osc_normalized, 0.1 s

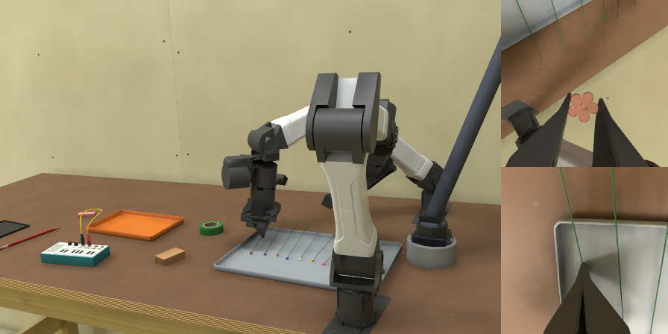R 388 38 14, 14 -2 -99, -95 -27 -13, 0. L 188 0 134, 43 -67 -60, 73 -13 67, 27. Camera -225 1087 483, 51 -83 -24, -86 -51 -5

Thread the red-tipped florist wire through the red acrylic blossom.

[0.000, 0.000, 0.000, 0.000, 0.000, 0.000, 1.00, 0.002, -0.001, 0.001, -0.001, -0.010, -0.004, 0.30]
